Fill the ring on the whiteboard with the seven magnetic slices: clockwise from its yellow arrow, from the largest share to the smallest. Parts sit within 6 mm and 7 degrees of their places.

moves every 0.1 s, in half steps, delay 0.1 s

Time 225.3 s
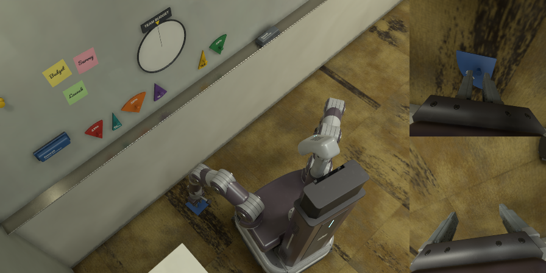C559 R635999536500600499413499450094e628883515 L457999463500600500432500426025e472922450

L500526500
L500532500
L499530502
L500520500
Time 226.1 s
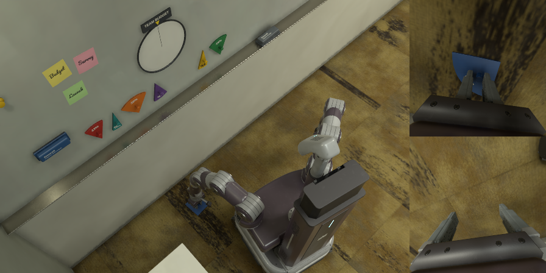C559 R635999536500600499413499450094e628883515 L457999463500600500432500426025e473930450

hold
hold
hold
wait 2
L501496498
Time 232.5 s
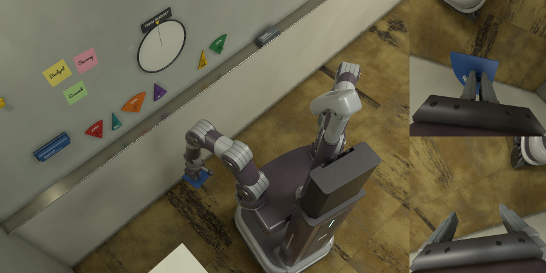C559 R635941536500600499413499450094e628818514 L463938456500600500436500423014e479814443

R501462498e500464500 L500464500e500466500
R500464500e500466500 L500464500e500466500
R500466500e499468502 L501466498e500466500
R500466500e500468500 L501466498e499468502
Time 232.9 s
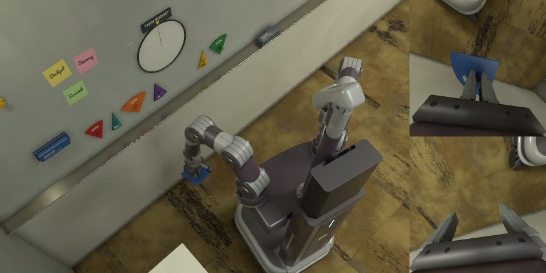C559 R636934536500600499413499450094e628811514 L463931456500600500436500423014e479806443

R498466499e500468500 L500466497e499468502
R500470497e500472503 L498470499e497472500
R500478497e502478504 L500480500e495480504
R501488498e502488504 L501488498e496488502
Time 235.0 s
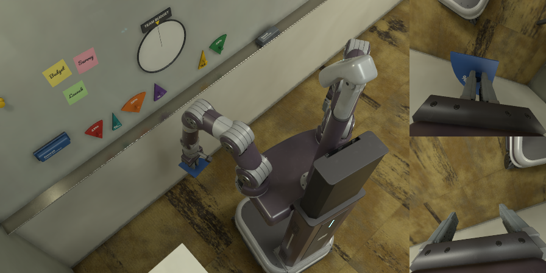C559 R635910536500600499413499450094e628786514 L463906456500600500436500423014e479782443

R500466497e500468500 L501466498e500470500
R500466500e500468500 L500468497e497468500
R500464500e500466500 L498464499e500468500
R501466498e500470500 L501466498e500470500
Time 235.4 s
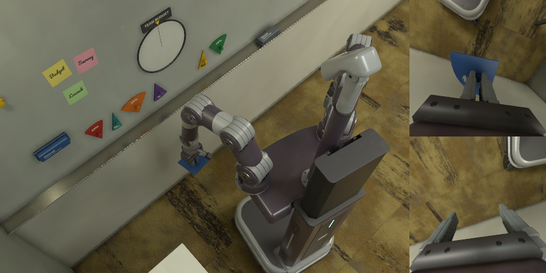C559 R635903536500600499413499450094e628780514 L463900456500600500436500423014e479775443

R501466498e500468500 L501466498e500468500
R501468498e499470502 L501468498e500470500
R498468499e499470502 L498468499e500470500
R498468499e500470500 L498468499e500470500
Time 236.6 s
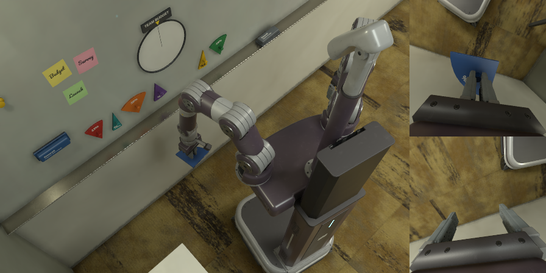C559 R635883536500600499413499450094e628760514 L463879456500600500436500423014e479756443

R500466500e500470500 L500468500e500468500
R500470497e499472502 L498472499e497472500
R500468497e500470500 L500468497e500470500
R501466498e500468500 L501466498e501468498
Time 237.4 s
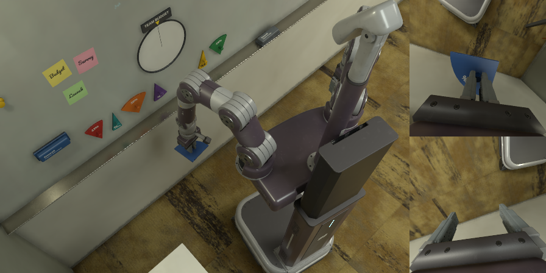C559 R635870536500600499413499450094e628747514 L463866456500600500436500423014e479743443

R501468498e502470501 L498468499e500470500
R500468497e500470500 L501468498e500470500
R500468497e500468500 L501468498e500470500
R501466498e500470500 L501468498e500468500
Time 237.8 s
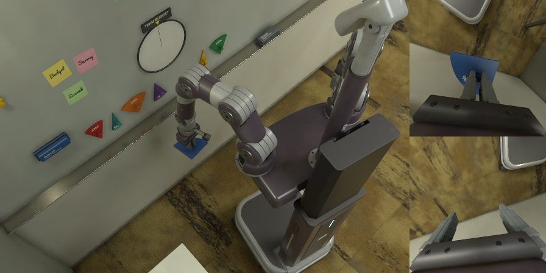C559 R635863536500600499413499450094e628740514 L463860456500600500436500423014e479736443

R500468500e499470502 L500468497e500470500
R498468499e499470502 L500468497e500470500
R500468497e499470502 L498468499e500470500
R501466498e500468500 L501468498e500468500
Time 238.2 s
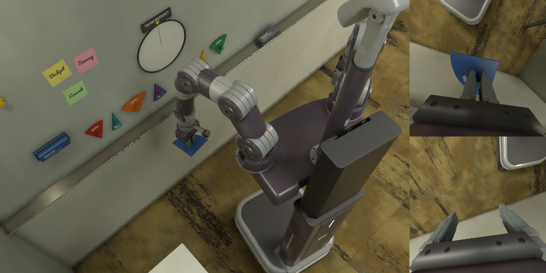C559 R635857536500600499413499450094e628734514 L463853456500600500436500423014e479730443

R501466498e500468500 L501466498e500468500
R500468497e500470500 L501466498e500468500
R500470497e500472500 L500470497e499470502
R500474497e500476503 L500476497e496476502
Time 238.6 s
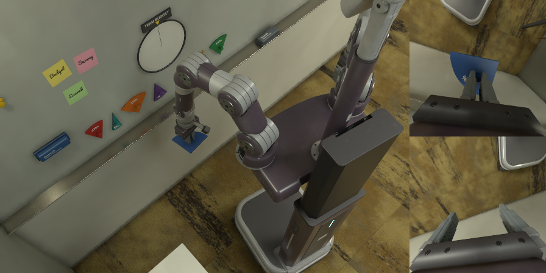C559 R635851536500600499413499450094e628728514 L463848456500600500436500423014e479723443

R501482498e501482506 L498484499e496484502
Re500494503 L500492500
Re500498500 L501496498e500498500
Le501498498
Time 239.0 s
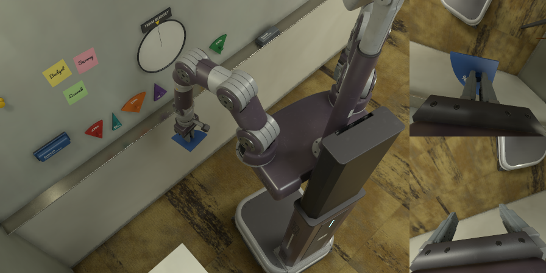C559 R636849536500600499413499450094e628726515 L463846456500600500436500423014e478721443

hold
hold
R498496499 L491488521508502509500
Re499498502 L482478547520508523500e530486498
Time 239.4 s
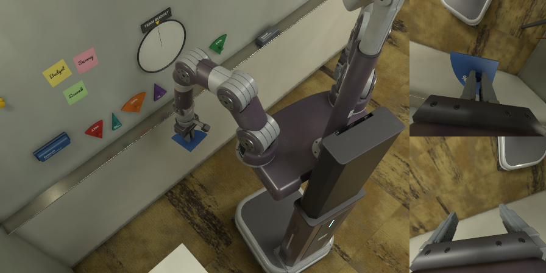C559 R635849536500600499413499450094e628725515 L463845457498600502436500423014e479721443

Re500498503 L473458578533514536500e544478496
L472436602544516544500
L484414609549518548500
L499400606552520548500
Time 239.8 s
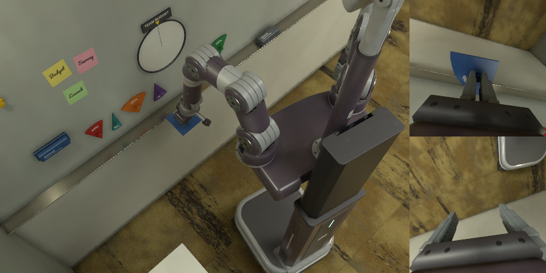C559 R635849536500600499413499450094e628725515 L457833477470590531428500431014e489715443

L516390591553520543500
L527384579551518539500
L527376569551512539500
L522370563550504536500
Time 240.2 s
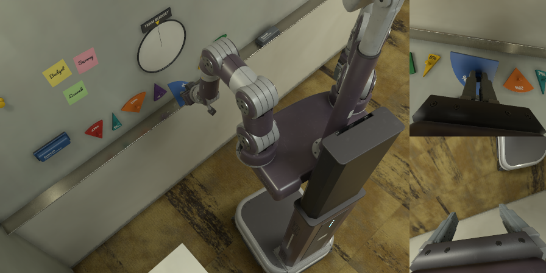C559 R636849536500600499413499450094e628725515 L462809495452561563420500440014e501708440

L510366553549498535500
L500362546547492537500
L493362538546488535500e530484500
L493368532543488533500e524486506
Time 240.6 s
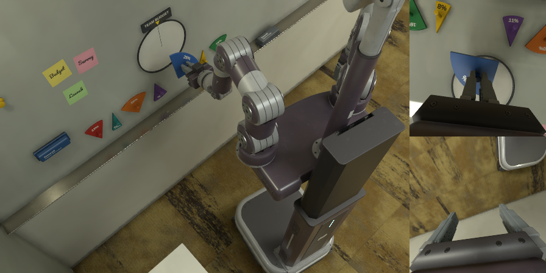C559 R635849536500600499413499450094e628725515 L463781505438523575423500436014e510704438

L496396525532492527500e515492507
L499430517523496520500
L499464507513498510500
hold
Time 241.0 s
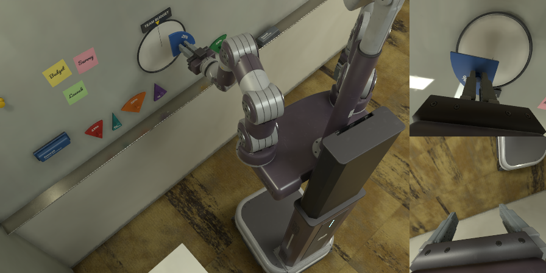C559 R635849536500600499413499450094e628725515 L463765509434501575425501434014e512702439

hold
L498498496
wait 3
R500498497 L500498497
hold
L499498494
hold
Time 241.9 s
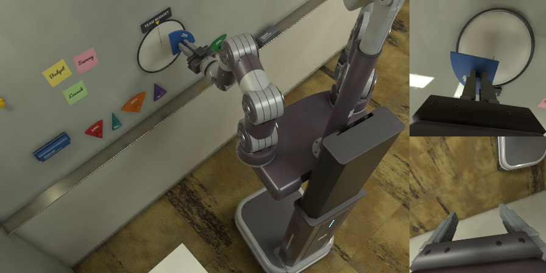C559 R636849536500600499413499450094e628725515 L463765509434501575425501434014e512702439

hold
hold
L484498511500500503500
L470496522
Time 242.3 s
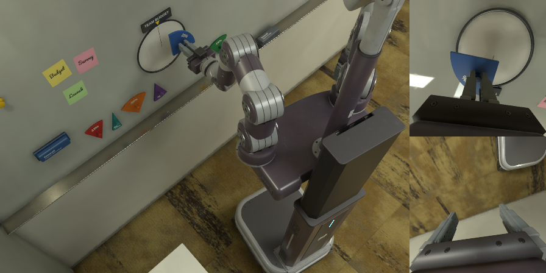C559 R636849536500600499413499450094e628725515 L461765510433500575425500433014e511703439

L465496529
L468496528
L481496518
L489498507
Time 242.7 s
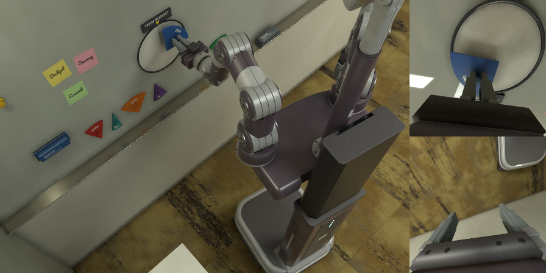C559 R635849536500600499413499450094e628725515 L455765516433500575425500433014e508705442

hold
hold
hold
L495498504501498498508
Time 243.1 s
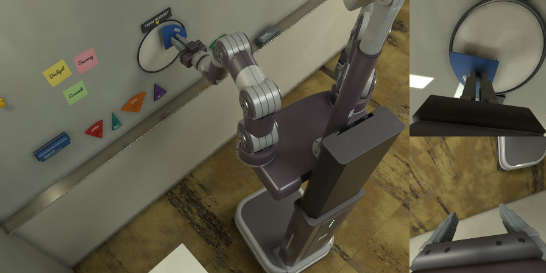C559 R636849536500600499413499450094e628725515 L455765517433500575425500433014e508705442

L489498507502498497500
L490496510
L491494508
L494496505
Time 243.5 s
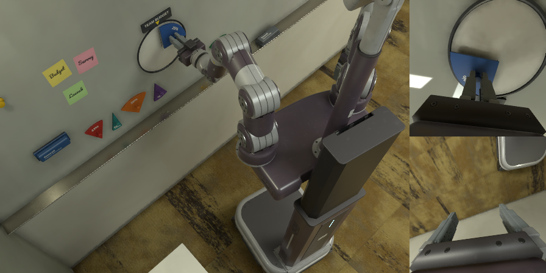C559 R635849536500600499413499450094e628725515 L453765519433500574426501433014e507705444

L496498502
L496498502
L496498502
L497498500500500500508
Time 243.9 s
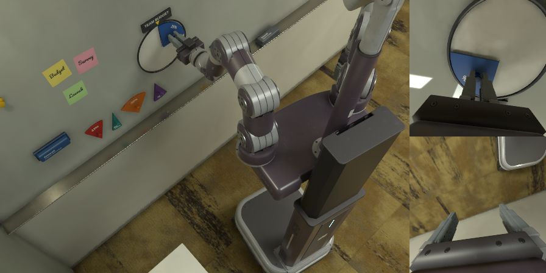C559 R636849536500600499413499450094e628725515 L452765520433500574426501433015e507706444

hold
hold
hold
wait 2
L498498499500500500510
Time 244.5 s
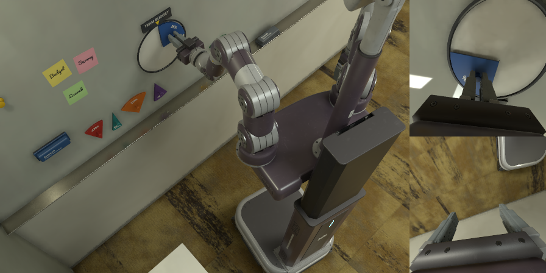C559 R636849536500600499413499450094e628725515 L452765520433500574426501433015e507706444

hold
hold
hold
hold
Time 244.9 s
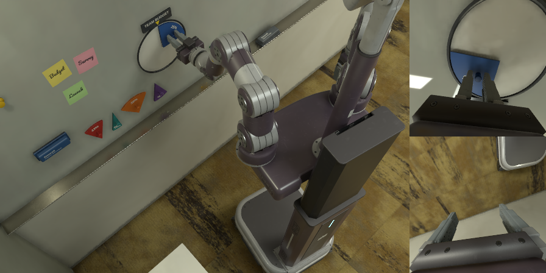C559 R636849536500600499413499450094e628725515 L452765520433501574426501433025e507706444

hold
hold
hold
L520498475
L537498455
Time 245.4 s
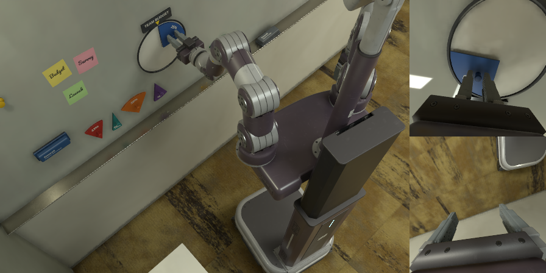C559 R635849536500600499413499450094e628725515 L453765520433501574426501433025e507705443

L532498459
L514498478502500501500
L498500496
L491502505
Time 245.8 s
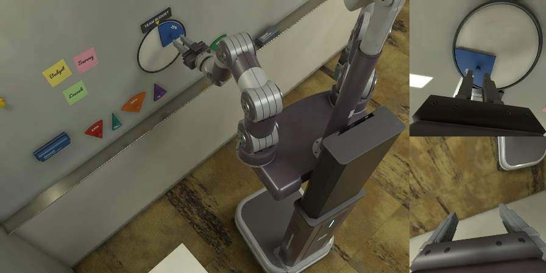C559 R636849536500600499413499450094e628725515 L458765514433500574426501433025e509704441

L492500504
L496498499
hold
hold
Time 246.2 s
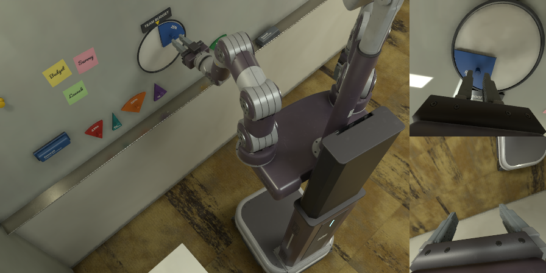C559 R636849536500600499413499450094e628725515 L457765515433500574426501433025e509704441

hold
hold
L495514484511500489500
L486532466522500474500
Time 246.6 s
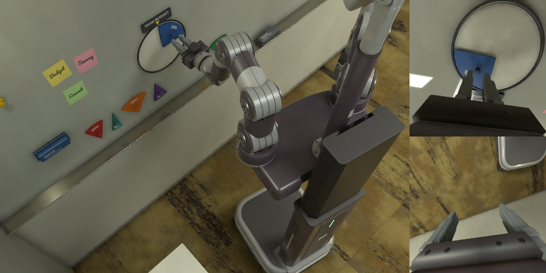C559 R636849536500600499413499450094e628725515 L456767513433500574426509433025e508705442

L467554454539500457500
L451570449551500444500
L442582448559500437500
L442584445561500434500
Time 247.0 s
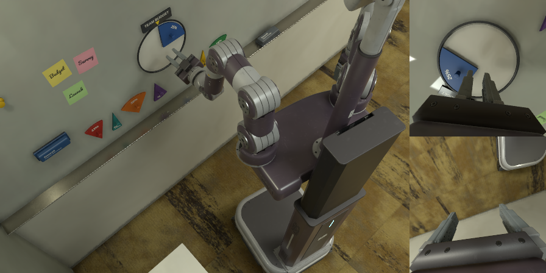C559 R635849536500600499413499450094e628725515 L446782503433500574440560446025e499715443

L441586442561500431500
L441584442560500432500
L440584444561500434500
L440586444563500432500
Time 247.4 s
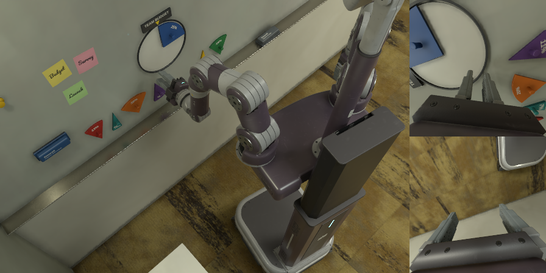C559 R636849536500600499413499450094e628725515 L434800492433499574481597483025e485731440

L440586444560500432500
L442584445560500432500
L442582445559500434500
L445578447556500437500
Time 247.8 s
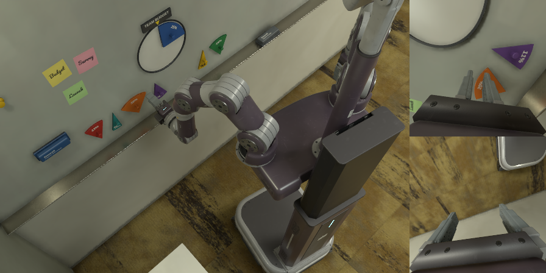C559 R635849536500600499413499450094e628725515 L423816482433499575522595521025e472749433

L454562462545500449500
L463542479530500465500
L478518493515500481500
L491504498
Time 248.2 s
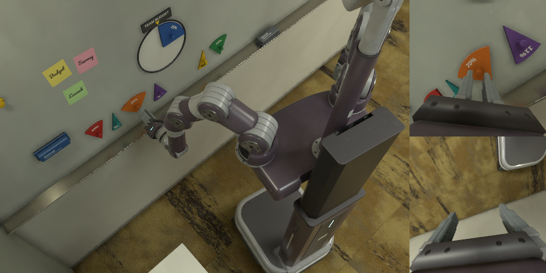C559 R635849536500600499413499450094e628725515 L415826477434500575547577542025e467759428

L500498500
hold
hold
hold
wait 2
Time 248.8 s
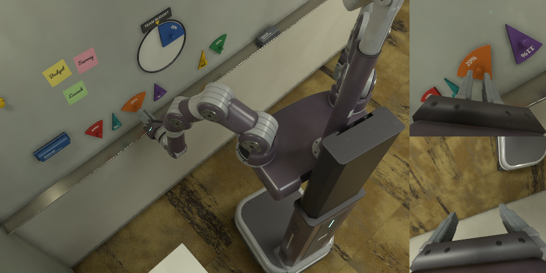C559 R635849536500600499413499450094e628725515 L415826477433500575547578542025e467759428

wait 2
L493498515
L487498530
L483498532
L483500522501498498489
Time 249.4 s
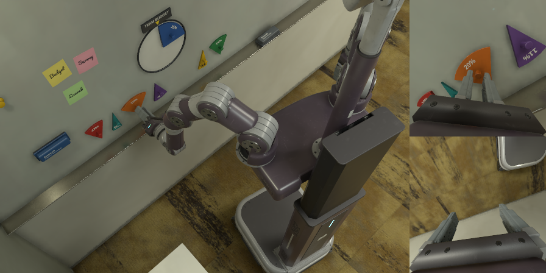C559 R635849536500600499413499450094e628725515 L412826483433500575547578542019e467760431

L487498513
L494500505500500500497
L495498504
hold
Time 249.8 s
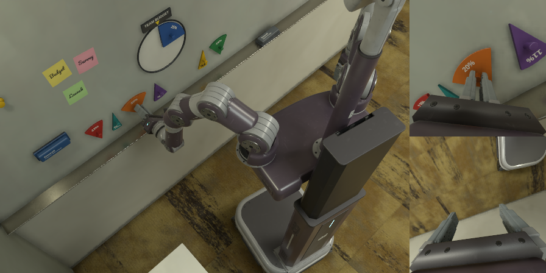C559 R636849536500600499413499450094e628725515 L411826483433500574547577543014e467760432

L496498502
L501498498
L511498486
L526496472499500502493
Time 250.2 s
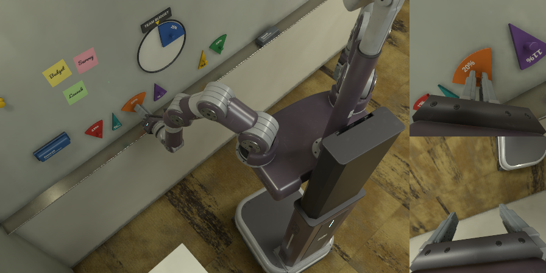C559 R635849536500600499413499450094e628725515 L412826483433500574547577543014e467760431

L546486470489500514493
L558470484475500529493
L565454517456500550500
L567440544440500568500
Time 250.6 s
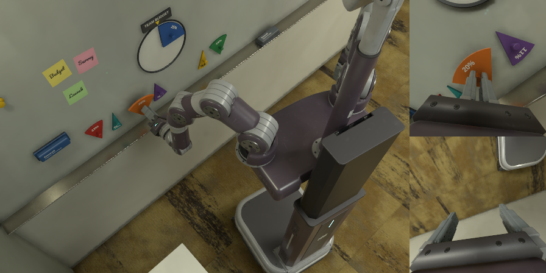C559 R635849536500600499413499450094e628725515 L423821480433500574530591527013e471753432

L568432560430500577500
L571428562428502581500
L572428561429502582500
L570428559430502580500
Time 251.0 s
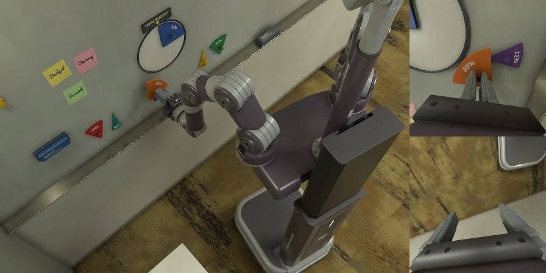C559 R635849536500600499413499450094e628725515 L439805495433500574467590470013e484739442

L569430561429500579500
L568430563429500579500
L568430560430500580500
L563434556434502575500
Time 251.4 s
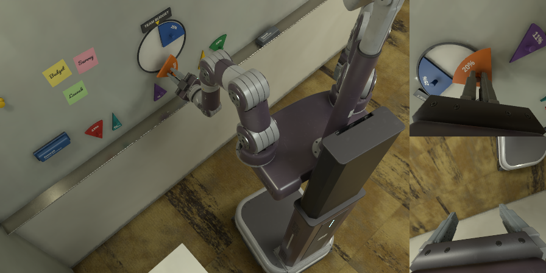C559 R636849536500600499413499450094e628725515 L454791508433500574430533437013e499725449

L547448547448500558500
L525464537464500540500
L501480528481500521500
L486492522
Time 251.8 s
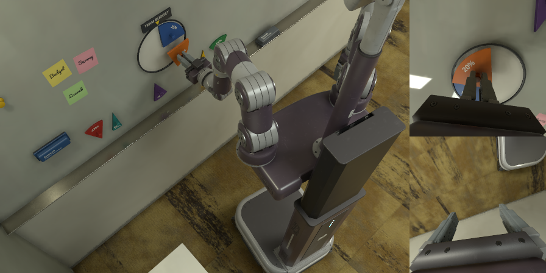C559 R636849536500600499413499450094e628725515 L458785515433500574426500433013e506719451

L485496513
L492498504
hold
hold
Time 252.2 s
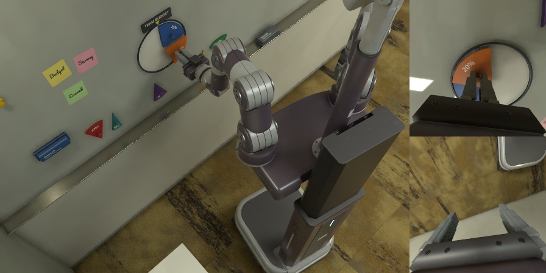C559 R635849536500600499413499450094e628725515 L456784518433501574426500433013e505720452

hold
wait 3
L498498496
hold
L498498496
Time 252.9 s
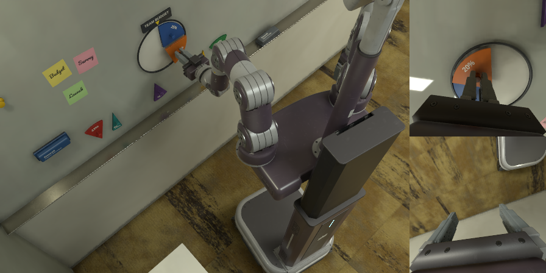C559 R636849536500600499413499450094e628725515 L456784517433501574426500433013e505720452

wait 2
L494500501502502501508
L489502504
L489500507
L493498509500500500508
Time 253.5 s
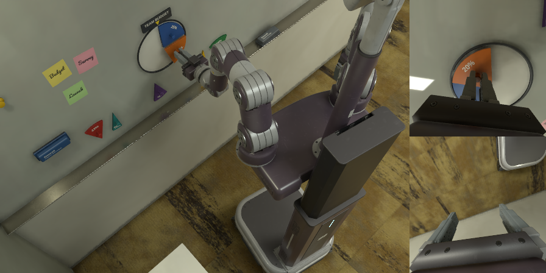C559 R636849536500600499413499450094e628725515 L455785518433500575425500433014e503721452

L497498508
L498498503
L497498500500500500508
L496498502
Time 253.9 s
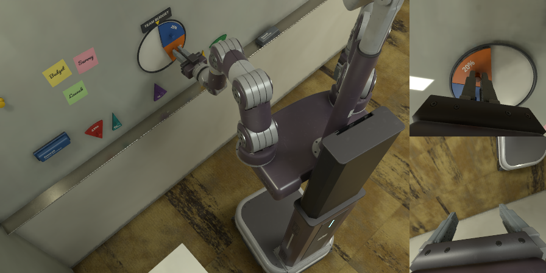C559 R636849536500600499413499450094e628725515 L454785520433500575425500433014e503721453

hold
hold
L497498500
L498498499500500500510
